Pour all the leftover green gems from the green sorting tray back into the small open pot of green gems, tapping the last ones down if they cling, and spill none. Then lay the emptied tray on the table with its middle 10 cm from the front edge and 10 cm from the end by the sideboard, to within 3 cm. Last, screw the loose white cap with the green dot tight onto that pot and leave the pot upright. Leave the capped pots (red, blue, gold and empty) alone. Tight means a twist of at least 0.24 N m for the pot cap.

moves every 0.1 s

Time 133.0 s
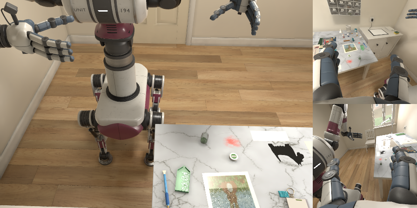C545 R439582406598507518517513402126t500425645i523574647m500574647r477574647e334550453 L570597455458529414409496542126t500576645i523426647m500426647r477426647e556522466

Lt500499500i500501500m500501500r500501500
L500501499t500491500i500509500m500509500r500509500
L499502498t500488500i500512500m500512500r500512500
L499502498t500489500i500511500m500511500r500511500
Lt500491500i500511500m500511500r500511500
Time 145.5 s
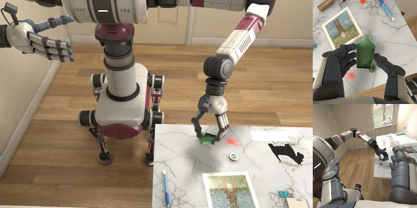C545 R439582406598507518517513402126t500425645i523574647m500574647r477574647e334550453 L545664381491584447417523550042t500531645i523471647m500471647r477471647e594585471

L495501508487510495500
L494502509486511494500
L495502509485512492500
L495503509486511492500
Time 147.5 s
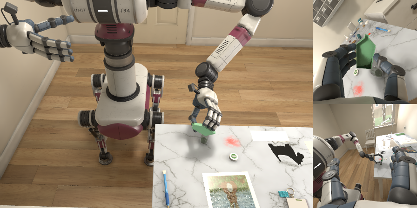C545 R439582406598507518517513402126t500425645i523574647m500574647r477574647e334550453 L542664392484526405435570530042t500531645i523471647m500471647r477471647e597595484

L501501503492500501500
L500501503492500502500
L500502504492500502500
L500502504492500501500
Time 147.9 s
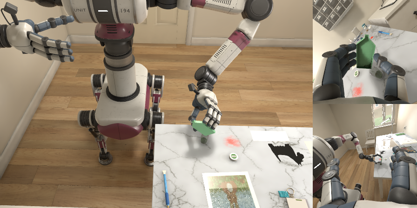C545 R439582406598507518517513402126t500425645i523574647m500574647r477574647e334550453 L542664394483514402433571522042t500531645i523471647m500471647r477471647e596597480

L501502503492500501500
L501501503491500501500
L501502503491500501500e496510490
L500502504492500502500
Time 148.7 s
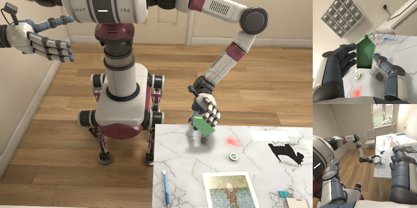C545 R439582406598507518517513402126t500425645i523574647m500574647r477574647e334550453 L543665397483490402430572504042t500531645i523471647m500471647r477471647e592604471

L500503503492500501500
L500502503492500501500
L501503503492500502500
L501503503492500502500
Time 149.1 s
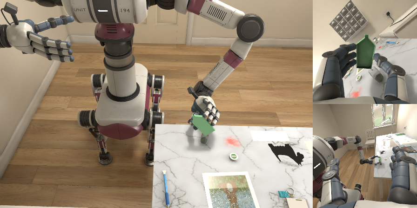C545 R439582406598507518517513402126t500425645i523574647m500574647r477574647e334550453 L543666398483478404429570496042t500531645i523471647m500471647r477471647e589609466

L500503503491500501500
L500503503492500501500
L501503502492500501500
L501503502492499502500
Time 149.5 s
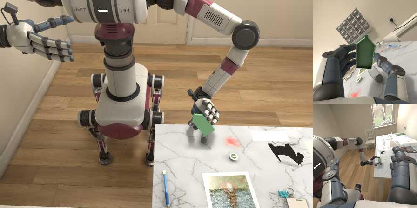C545 R439582406598507518517513402126t500425645i523574647m500574647r477574647e334550453 L543667399483468407428568489042t500531645i523471647m500471647r477471647e586615462

L500503503492499502500
L500503503492500501500
L500502502494500501500
L500502501497500501500e498507502
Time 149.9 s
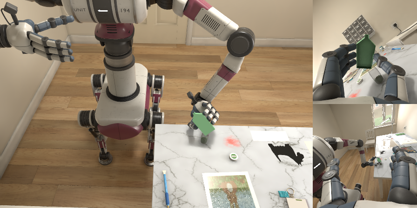C545 R439582406598507518517513402126t500425645i523574647m500574647r477574647e334550453 L543668400485456412426565481042t500531645i523471647m500471647r477471647e582620460

Le500504504
hold
hold
L500500500
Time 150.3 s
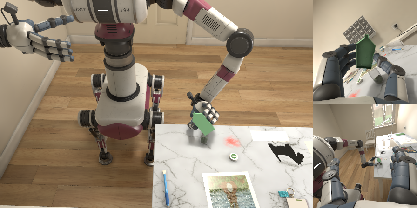C545 R439582406598507518517513402126t500425645i523574647m500574647r477574647e334550453 L543668401485455412426564480042t500531645i523471647m500471647r477471647e582621461

L501500500500500501500
L504499500501504507500
L507498499502508515500
L510498499503510520500
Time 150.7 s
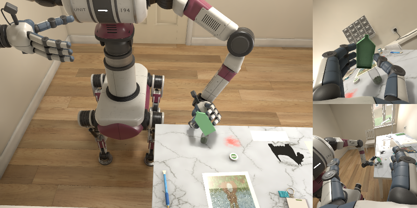C545 R439582406598507518517513402126t500425645i523574647m500574647r477574647e334550453 L545668400485455412416553487042t500531645i523471647m500471647r477471647e583621461

L511499499503511522500
L511500499504511522500
L510499498503510520500
L507499498502507514500
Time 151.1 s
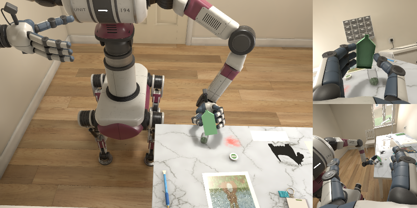C545 R439582406598507518517513402126t500425645i523574647m500574647r477574647e334550453 L550667400485454412403526503042t500531645i523471647m500471647r477471647e584619462

L503500499501504507500
L501501500501502503500
L500500500501500500500
L497499499503497493500
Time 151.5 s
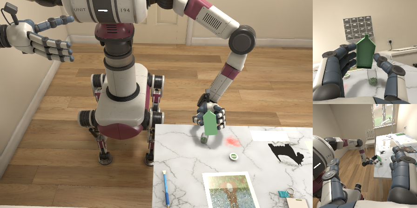C545 R439582406598507518517513402126t500425645i523574647m500574647r477574647e334550453 L550667399485455412403522506042t500531645i523471647m500471647r477471647e584619462

L493497498506494486500
L491493495513493479500e517474516
L489491492521493473500
L488490489528495470500
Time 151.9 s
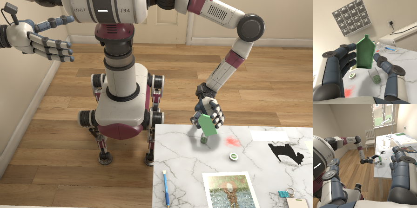C545 R439582406598507518517513402126t500425645i523574647m500574647r477574647e334550453 L546665396484482403415553505042t500531645i523471647m500471647r477471647e590609468

L488491488531498471500
L490494489530501477500
L492496490526503484500
L495498493519503491500
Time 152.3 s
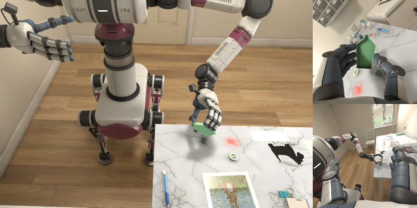C545 R439582406598507518517513402126t500425645i523574647m500574647r477574647e334550453 L543664392484523404433569527042t500531645i523471647m500471647r477472647e597596483

L497498496513502497500
L499499498
L500500499502500500500
hold
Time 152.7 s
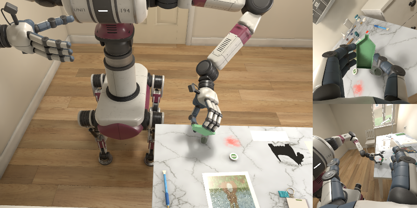C545 R439582406598507518517513402126t500425645i523574647m500574647r477574647e334550453 L542664391484534408436567536042t500531645i523471647m500471647r477471647e598594486

hold
hold
L500493499505500499500
L499487499510500498500
L496485499515500496500
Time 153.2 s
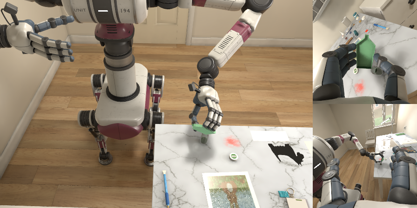C545 R439582406598507518517513402126t500425645i523574647m500574647r477574647e334550453 L542661391484541410437566541042t500531645i523471647m500471647r477471647e598593489

L494489499518501495500
L491495498521502494500
L489500498524503493500
L488504499526504492500
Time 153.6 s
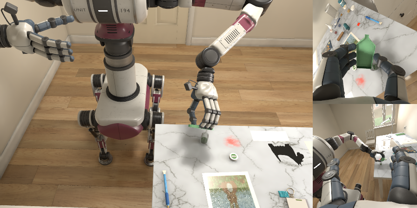C545 R439582406598507518517513402126t500425645i523574647m500574647r477574647e334550453 L538659390487566426443556560042t500531645i523471647m500471647r477471647e598591486

L487507499528505491500
L486508498528506492500
L486509497528506492500e482487448
L486509497528507493500e478487448
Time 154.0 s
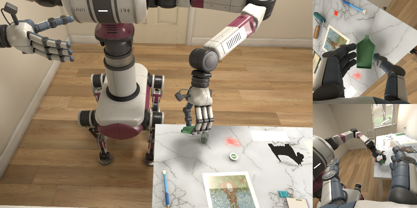C545 R439582406598507518517513402126t500425645i523574647m500574647r477574647e334550453 L534662390492588454454538580042t500531645i523471647m500471647r477471647e592585466

L484510498528507493500e473487447
L483512497526508494500
L483517498523508495500
L488524499514505497500
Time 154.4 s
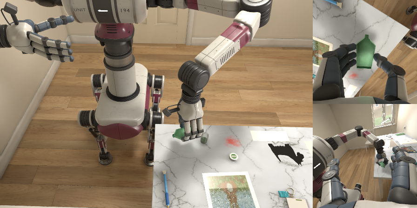C545 R439582406598507518517513402126t500425645i523574647m500574647r477574647e334550453 L527667390499600491466508594042t500531645i523471647m500471647r477471647e579582445

L495531500
L499531501501500500500
L500526501
L500519500
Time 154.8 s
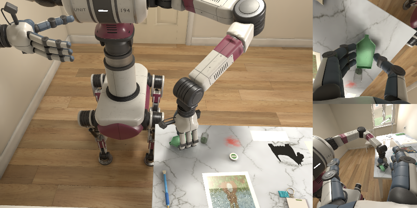C545 R439582406598507518517513402126t500425645i523574647m500574647r477574647e334550453 L525679390500600501469500595042t500531645i523471647m500471647r477471647e575586440

L500513500
L501507500
hold
hold
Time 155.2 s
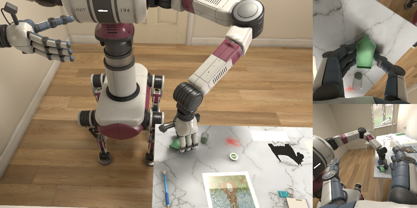C545 R439582406598507518517513402126t500425645i523574647m500574647r477574647e334550453 L525684390500600500469500595042t500531645i523471647m500471647r477471647e574588439

hold
Lt500498500i500502500m500502500r500502500
Lt500499500i500501500m500501500r500501500
Lt500501500i500499500m500499500r500499500
Lt500503500i500497500m500497500r500497500
Lt500504500i500495500m500495500r500495500
Lt500507500i500493500m500493500r500493500
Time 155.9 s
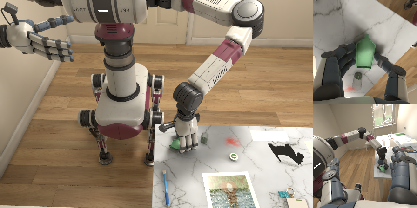C545 R439582406598507518517513402126t500425645i523574647m500574647r477574647e334550453 L525684390500600500469500595048t500534645i523468647m500468647r477468647e574588439

Lt500505500r500494500
hold
hold
Lt500501500
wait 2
L500496500
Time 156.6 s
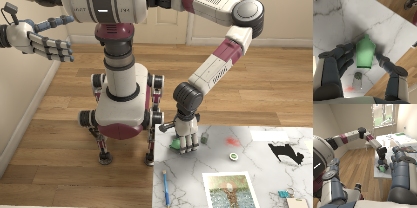C545 R439582406598507518517513402126t500425645i523574647m500574647r477574647e334550453 L525684390500600500469500595057t500538645i523464647m500464647r477463647e574588439

L501489500
L502481499
L504474498
L504470499
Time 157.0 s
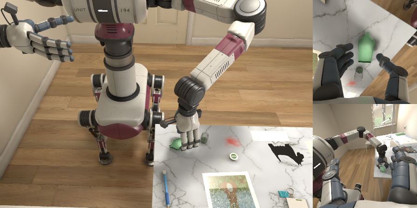C545 R439582406598507518517513402126t500425645i523574647m500574647r477574647e334550453 L526678390500600500469500595057t500538645i523464647m500464647r477463647e576584441

L504469499
L504475499
L502487499
hold
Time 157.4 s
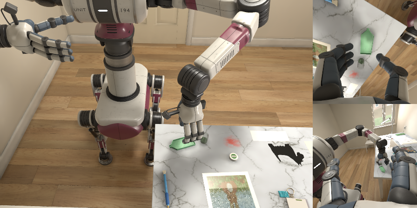C545 R439582406598507518517513402126t500425645i523574647m500574647r477574647e334550453 L528667389500600500469500595057t500538645i523464647m500464647r477463647e578580444

hold
L500500500
Lt500502500i500497501m500498500r500497500
Lt500510503i500481502m500490502r500482502
Lt500523503i500461498m500477502r500461498
